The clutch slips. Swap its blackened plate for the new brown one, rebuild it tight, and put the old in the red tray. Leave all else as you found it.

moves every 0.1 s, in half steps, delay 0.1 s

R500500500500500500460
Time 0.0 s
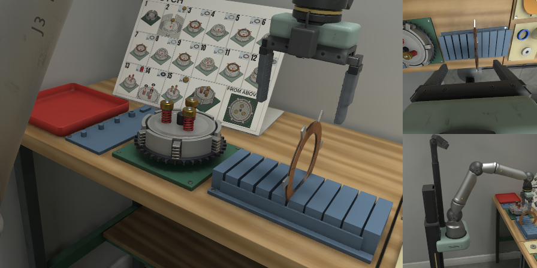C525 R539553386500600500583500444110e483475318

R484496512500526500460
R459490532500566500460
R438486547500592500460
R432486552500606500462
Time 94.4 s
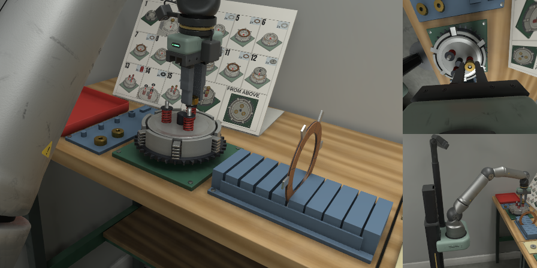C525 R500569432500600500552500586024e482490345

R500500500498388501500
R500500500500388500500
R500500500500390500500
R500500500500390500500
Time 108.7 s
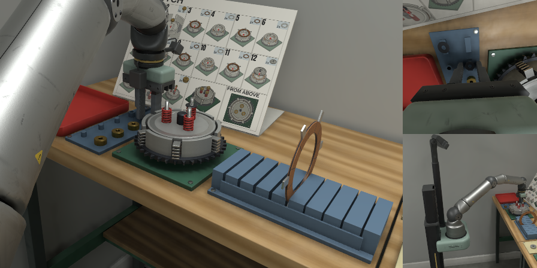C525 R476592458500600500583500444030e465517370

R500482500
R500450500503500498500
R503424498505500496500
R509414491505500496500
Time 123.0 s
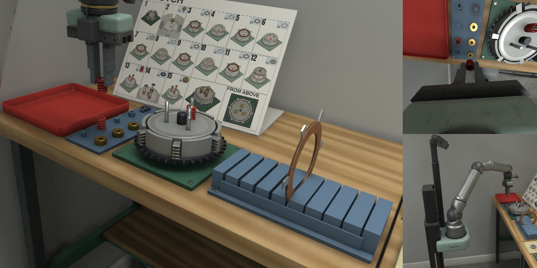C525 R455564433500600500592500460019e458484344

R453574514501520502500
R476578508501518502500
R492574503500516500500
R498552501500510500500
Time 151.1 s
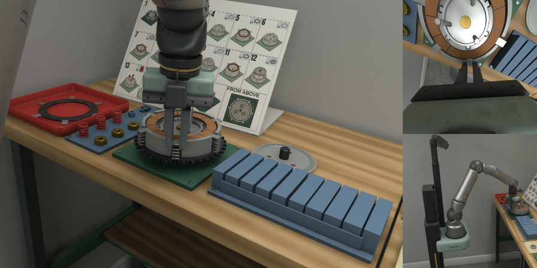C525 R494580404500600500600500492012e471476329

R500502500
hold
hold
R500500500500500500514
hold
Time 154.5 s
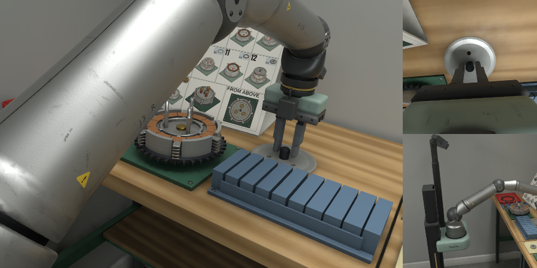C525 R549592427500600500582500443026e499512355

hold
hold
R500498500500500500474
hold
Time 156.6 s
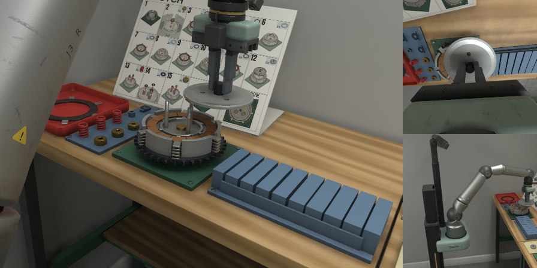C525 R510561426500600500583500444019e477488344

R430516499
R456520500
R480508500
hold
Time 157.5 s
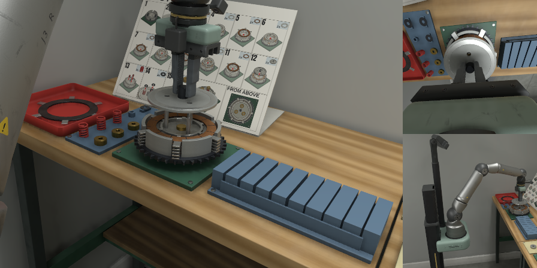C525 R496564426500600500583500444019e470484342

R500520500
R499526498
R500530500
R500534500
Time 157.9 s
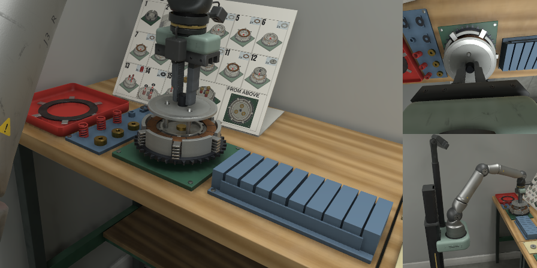C525 R496568426500600500583500444019e470485343

R500534500
R500528500
R500522500
hold
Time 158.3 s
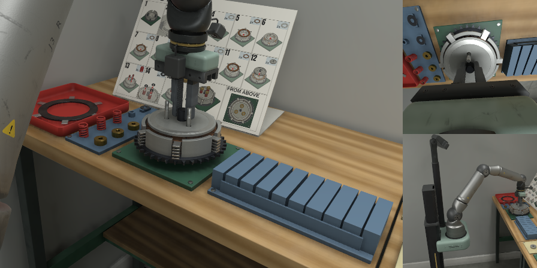C525 R496576426500600500583500444019e471487345

R500502500
hold
hold
R500504500500500500510
R500504500500500500509
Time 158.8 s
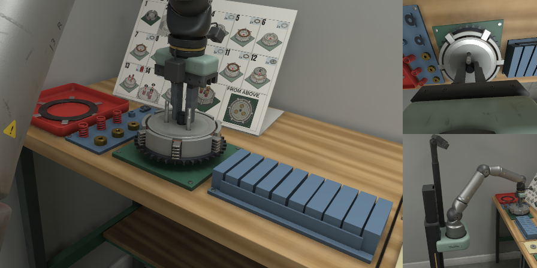C525 R496577426500600500583500444024e471487345

hold
hold
R500488500
R500466500
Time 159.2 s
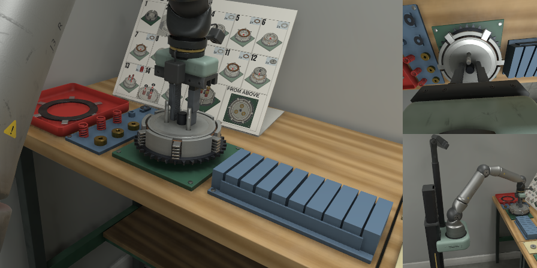C525 R496577426500600500583500444028e471487345

R500452500
R500450500
R487452509
R463452527
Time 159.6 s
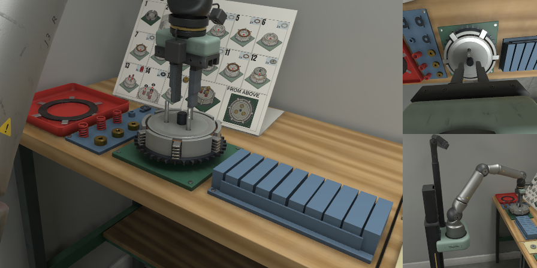C525 R496567426500600500583500444028e471485343

R441468545
R428490557
R421506562
R419512562
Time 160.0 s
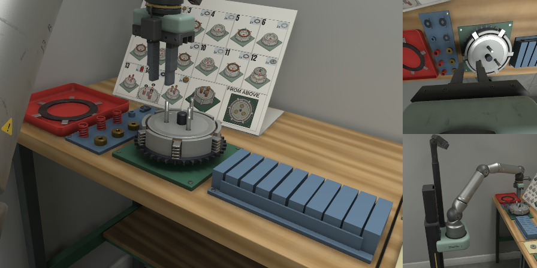C525 R483562437500600500583500444028e467489348

R422520559
R425532560
R434548553
R449568539
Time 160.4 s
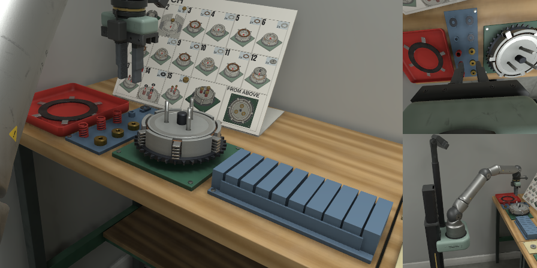C525 R465567451500600500583500444028e460499359

R469574525
R485572513
R495552504
R500524500
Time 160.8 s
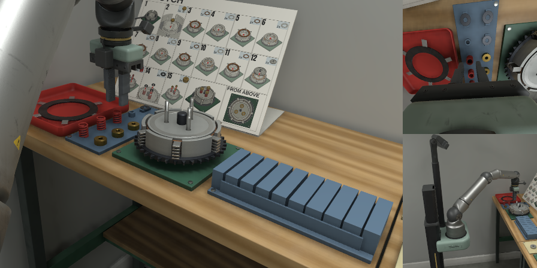C525 R459583455500600500583500444028e457509366

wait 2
R500498500
hold
R500502500
R500518500
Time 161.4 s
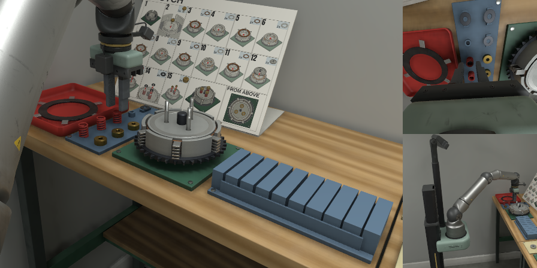C525 R459585455500600500583500444028e457509366

R500532500
R500524500
hold
hold
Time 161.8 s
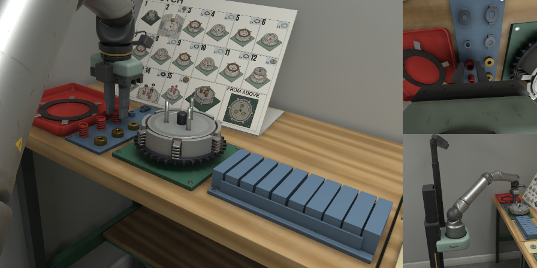C525 R459589455500600500583500444028e457510367

hold
R500500500500500500472
hold
hold
hold
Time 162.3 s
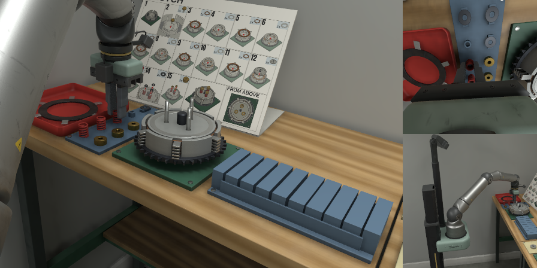C525 R459589455500600500583500444018e457510367

R500496500
R500466500
R502434499
R508416497
R516414491
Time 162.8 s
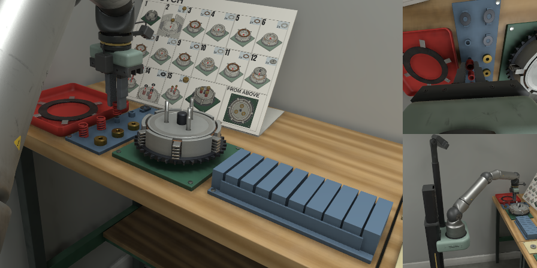C525 R459582455500600500583500444018e457508366

R533420481
R552432470
R569454462
R575472458
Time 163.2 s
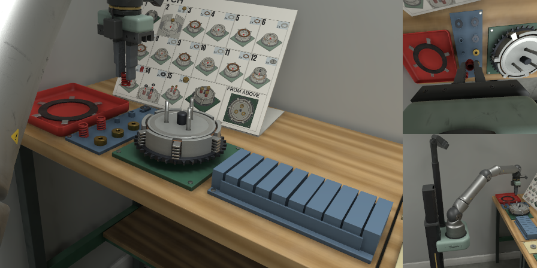C525 R467564451500600500583500444018e460501361

R579482455
R582486453e523466466
R582490453e521472468
R576494455e525476470
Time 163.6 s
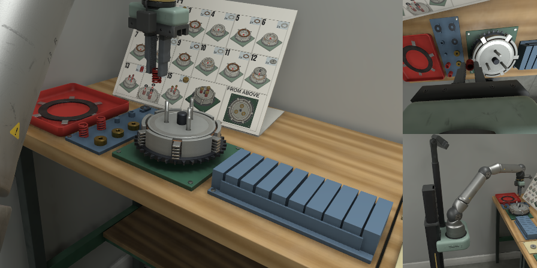C525 R484559441500600500583500444018e466493353

R568502461
R553512471
R528522484
R508526494
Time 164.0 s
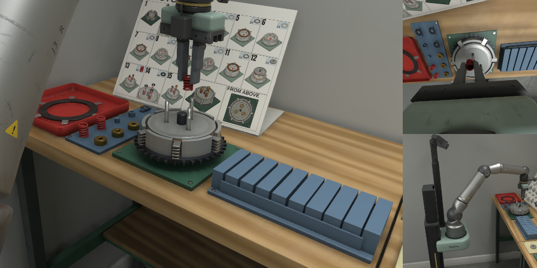C525 R499560432500600500583500444018e471489347

R500536500
R500544503
R498548501
R499544498
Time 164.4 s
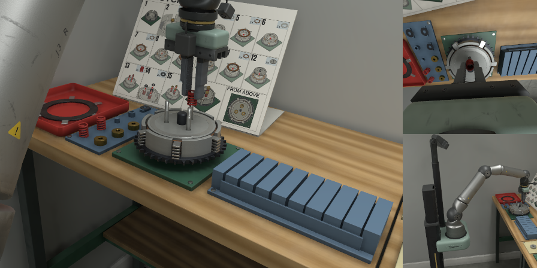C525 R500568432500600500583500444018e472490348

R500528500
R500508500
hold
hold
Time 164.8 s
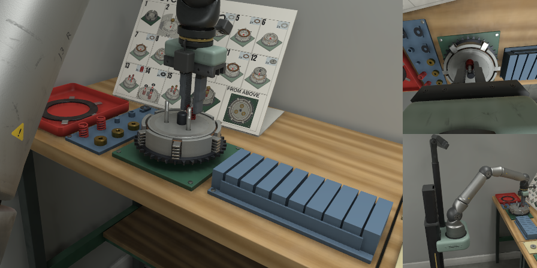C525 R500574432500600500583500444018e472491349

R500500500500500500510
hold
hold
R500500500
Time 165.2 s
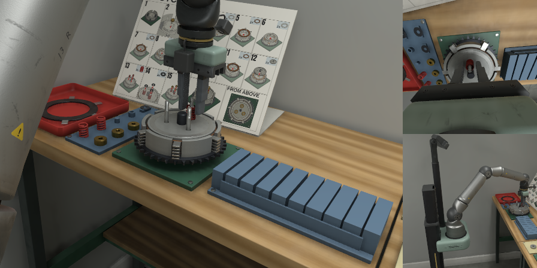C525 R500574432500600500583500444028e472491349

R500496500
R500472500
R496446501
R471446501
R444460504
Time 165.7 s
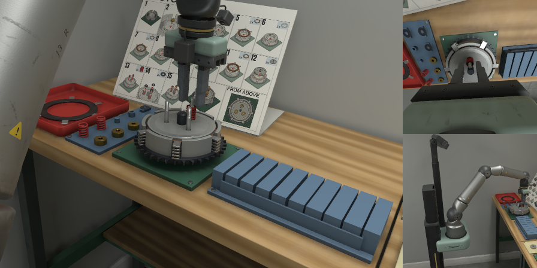C525 R500568432500600500583500444028e472489348

R420480506
R410498506
R406508507
R406508507
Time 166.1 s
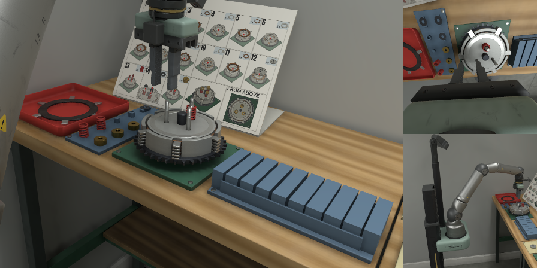C525 R484563433500600500583500444028e465487346

R408510505
R409514507
R411522507
R418536506
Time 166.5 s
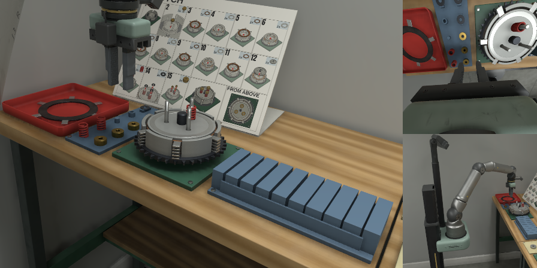C525 R463565434500600500583500444028e457486346

R434554504
R450566502
R470568502
R487558502
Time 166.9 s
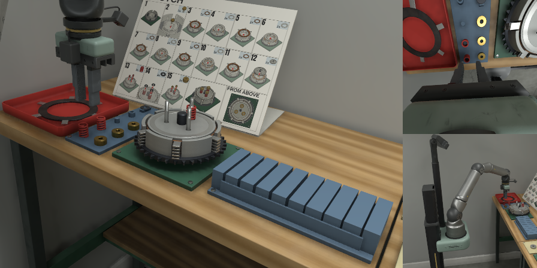C525 R448576435500600500583500444028e451489350

R497534500
hold
R500500500
hold
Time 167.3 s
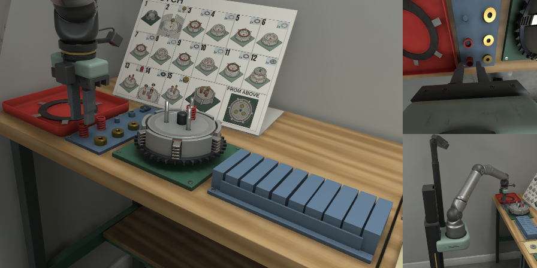C525 R446584435500600500583500444028e450491352

hold
hold
R500518500
R500532500
R500526500
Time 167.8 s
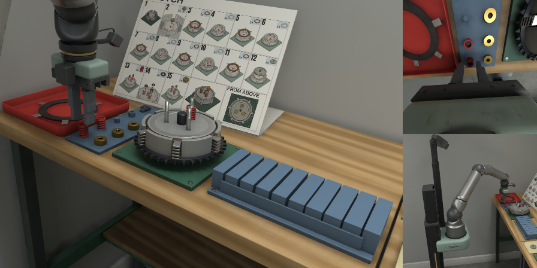C525 R446586435500600500583500444028e450492352

hold
hold
hold
R500500500500500500471
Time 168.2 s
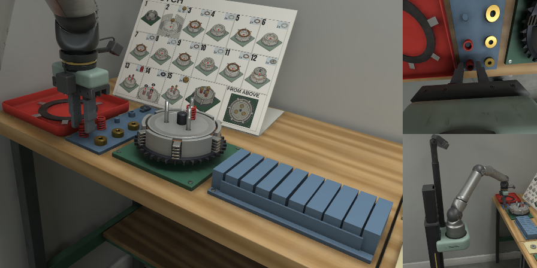C525 R446589435500600500583500444028e450493353

hold
hold
hold
R500478500500496500500
R500442500500490500500
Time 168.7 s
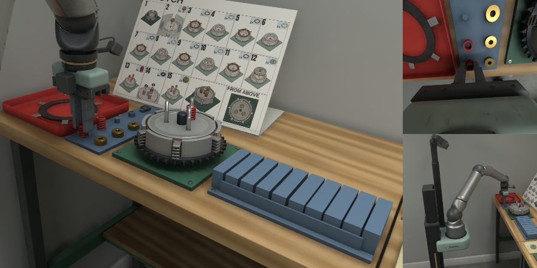C525 R446589435500600500583500444019e450493353

R508414497500484500500
R521404495500480500500
R541412488500480500500
R565428480500478500500
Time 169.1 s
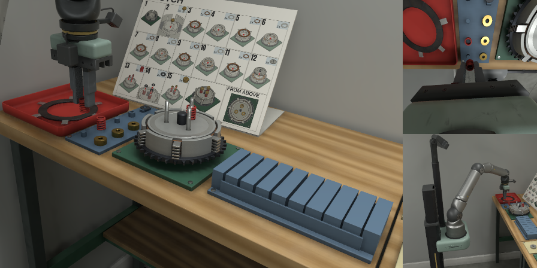C525 R448573435500600500589500454019e452488348

R583452474498478501500
R593474472497480500500
R598486471499480498500
R599488470500482500500
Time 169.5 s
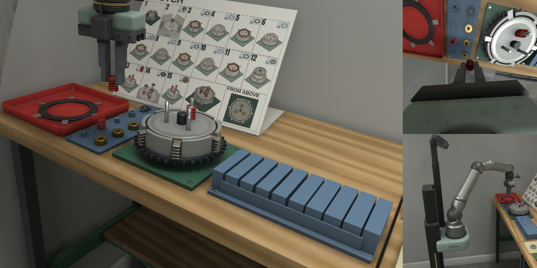C525 R465561429500600500595500469019e460483341

R601488469500482500500
R599490470500482500500
R590498471500482500500
R577510476499482498500
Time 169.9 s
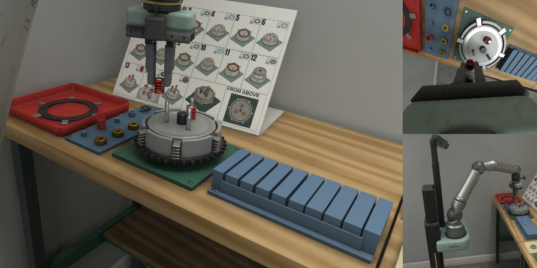C525 R488558423500600500599500483019e468480336

R553518484499488498500
R522524494
R503532498
R497542500
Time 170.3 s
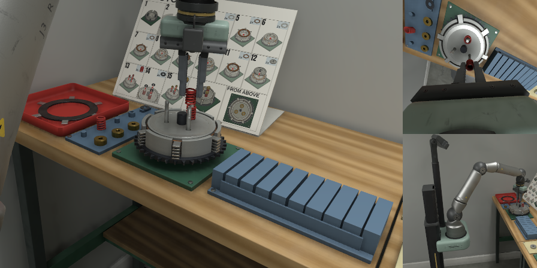C525 R500562419500600500600500492019e473481336

R498548501
R500548503
R500536500
R500518500
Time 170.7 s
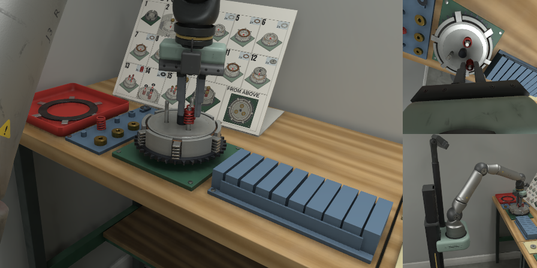C525 R499572419500600499600500492019e473482338

hold
R500500500500498500500
hold
hold
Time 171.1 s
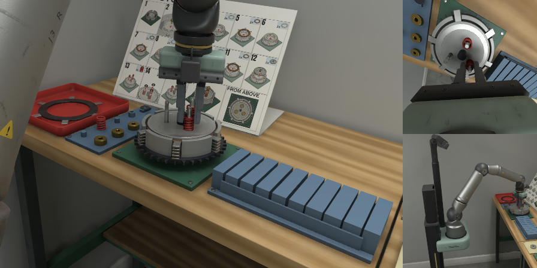C525 R499574419500600500600500492019e474483339

R500500500500500500510
hold
hold
hold
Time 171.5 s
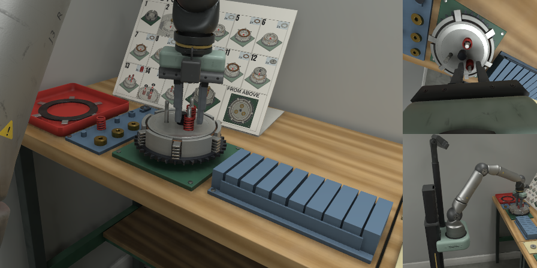C525 R499574419500600500600500493029e474483339

R500494500
R500480500
R500468500
R500464500
R483464510500506500500
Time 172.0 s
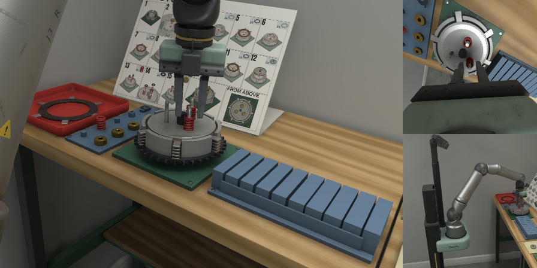C525 R499570419500600500600500493029e473482337

R453462527500518500500
R428472540500522500500
R414494548500522500500
R407508553500522500500
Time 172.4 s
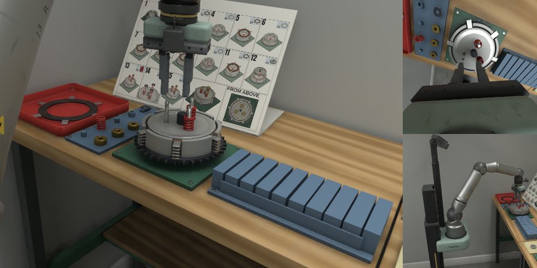C525 R490562424500600500598500482029e469482339

R406512554500522500500
R409516551500522500500
R409522551500522500500
R416538548501522502500
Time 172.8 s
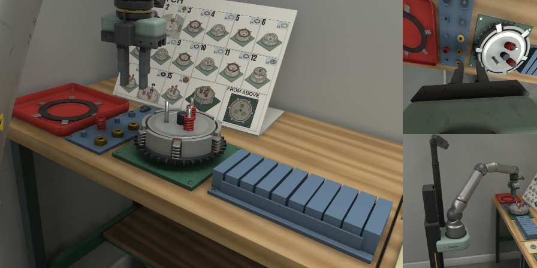C525 R469565436500600499594500465029e461488348

R432560539501524502500
R453574527502524499500
R473576514502520499500
R491556504501514502500
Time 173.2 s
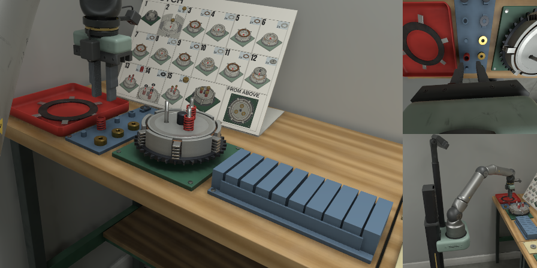C525 R454577445500600500586500449029e454496357

R500524503
R500504500500500500500
hold
hold
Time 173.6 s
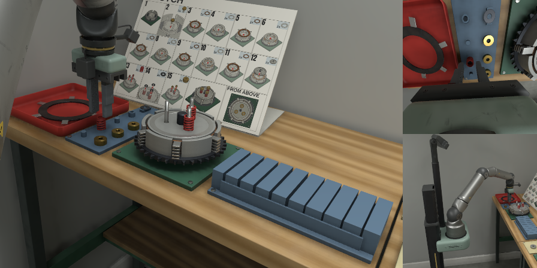C525 R452584445500600500582500443029e453499359

R500518500
R500534500
R500526500
hold
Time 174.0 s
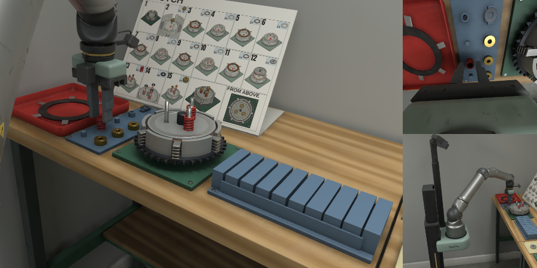C525 R453588445500600500583500444029e453500360

hold
hold
R500500500500500500471
hold
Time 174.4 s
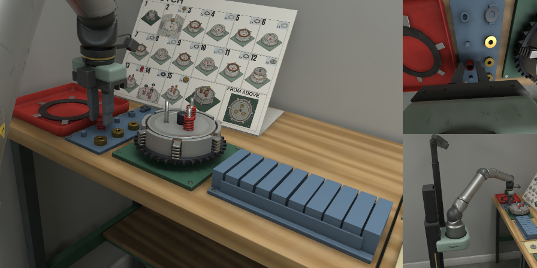C525 R453589445500600500583500444024e453500360

hold
hold
R500480500500504500500
R500446500500512500500
R505418496500518500500
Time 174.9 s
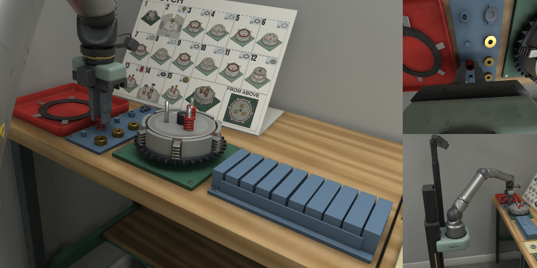C525 R453588445500600500582500443019e453500360

R514406492500522500500
R531412485500526500500
R552426472500526500500
R569446462500526500500
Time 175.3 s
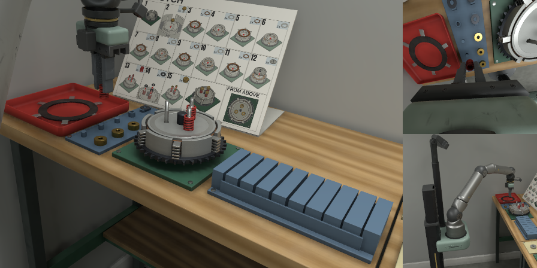C525 R456568444500600500571500430019e454494354

R581466456500524500500
R586480455500522500500
R589486455500522500500
R581494458497522500500
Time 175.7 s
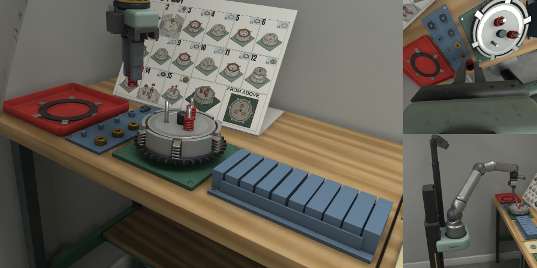C525 R473560434500600501557501418019e459486346

R566506465497520500500
R544516475500516500500
R522522489
R504530499
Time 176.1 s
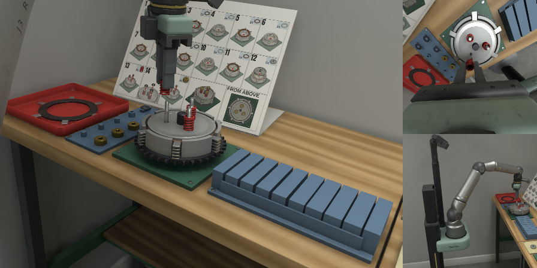C525 R488561426500600500544500410019e464483341

R498542501
R498548501
R500548500
R500536500
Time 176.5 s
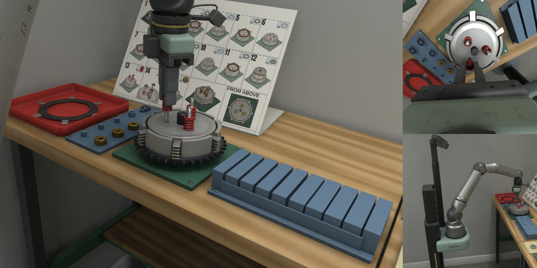C525 R489569426500600500543500410019e464484343

R500516500
hold
hold
R499500498500500500511
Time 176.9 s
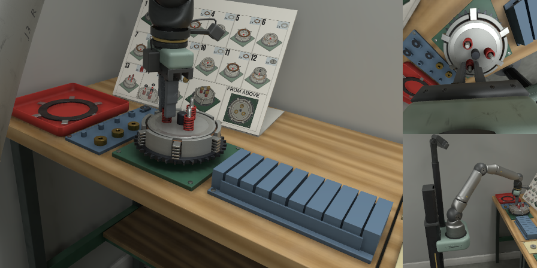C525 R489574426500600500543500410019e464485344

hold
R500500500
hold
R500484500
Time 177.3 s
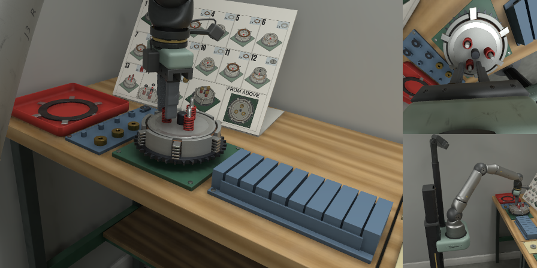C525 R489574426500600500543500410030e464485344

R500458500
R499444518502494499500
R494452549503482498500
R488474575504476495500
